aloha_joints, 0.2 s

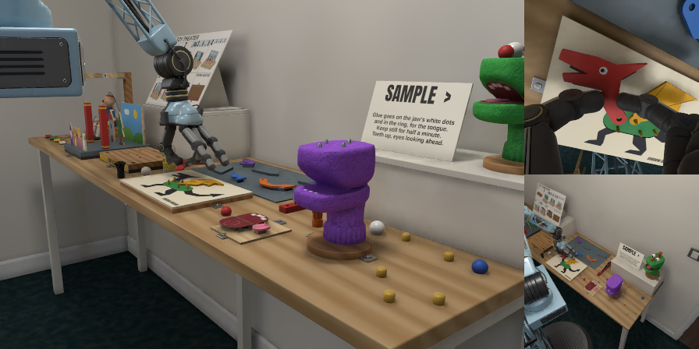R joints -86 61 -36 103 51 35 72, 409 545 48, 6 -6 -100, 62 -78 8, 13, tips 0 -21 158, 30 115 164, 0 15 160, -30 116 164. Torso joints 608. Camera 186 -746 313, 32 92 -22, 94 -33 -1
[-1.503, 1.061, -0.627, 1.791, 0.881, 0.615, 1.258, 0.09, 0.000, -0.021, 0.158, 0.030, 0.115, 0.164, 0.000, 0.015, 0.160, -0.030, 0.116, 0.164, 0.608]

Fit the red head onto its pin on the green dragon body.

[-1.519, 1.066, -0.623, 1.822, 0.906, 0.602, 1.286, 0.07, 0.000, -0.020, 0.157, 0.030, 0.115, 0.164, 0.000, 0.014, 0.159, -0.030, 0.116, 0.165, 0.608]
